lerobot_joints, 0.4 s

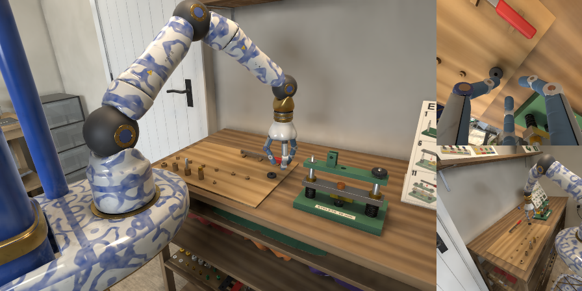R joints -10 44 -28 94 27 48 44, 556 -84 71, 0 0 -100, 29 -96 0, 38, tips 0 -27 146, 24 13 147, -24 13 147. Torso joints 534. Base. Camera -104 -559 464, 59 72 -38, 76 -65 -6
{"j1.pos": -10.3, "j2.pos": 44.3, "j3.pos": -28.5, "j4.pos": 94.2, "j5.pos": 26.8, "j6.pos": 48.2, "j7.pos": 44.0, "grip.pos": 27, "thumb_x.pos": 0.0, "thumb_y.pos": -26.9, "thumb_z.pos": 146.4, "index_x.pos": 23.6, "index_y.pos": 13.2, "index_z.pos": 146.6, "middle_x.pos": -23.6, "middle_y.pos": 13.3, "middle_z.pos": 146.8, "t1.pos": 533.8, "forward.pos": 0.0, "left.pos": 0.0, "turn_left.pos": 0.0}

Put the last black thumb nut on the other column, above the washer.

{"j1.pos": -11.5, "j2.pos": 43.1, "j3.pos": -24.8, "j4.pos": 99.5, "j5.pos": 25.1, "j6.pos": 43.0, "j7.pos": 35.5, "grip.pos": 27, "thumb_x.pos": 0.0, "thumb_y.pos": -26.6, "thumb_z.pos": 147.0, "index_x.pos": 24.1, "index_y.pos": 13.1, "index_z.pos": 146.7, "middle_x.pos": -23.5, "middle_y.pos": 13.5, "middle_z.pos": 146.6, "t1.pos": 533.8, "forward.pos": 0.0, "left.pos": 0.0, "turn_left.pos": 0.0}
